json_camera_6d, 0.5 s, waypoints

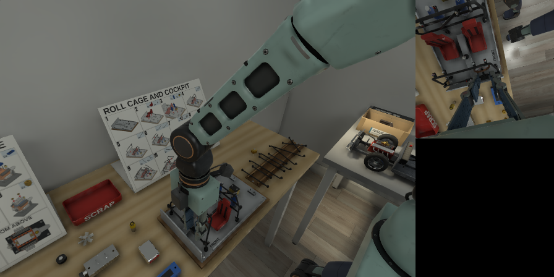R -35 226 554, -4 81 59, 70 44 -57, 28. Base. Camera 596, 4 -81 -59
{"arm": {"position": [-0.035, 0.226, 0.554], "rotation": [0.718, -0.385, 0.581, 0.695, 0.444, -0.565], "gripper": 0.028}, "base": [0.000, 0.000, 0.000]}

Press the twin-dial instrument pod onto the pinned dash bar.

{"arm": {"position": [-0.033, 0.203, 0.539], "rotation": [0.703, -0.395, 0.592, 0.711, 0.435, -0.553], "gripper": 0.028}, "base": [0.000, 0.000, 0.000]}
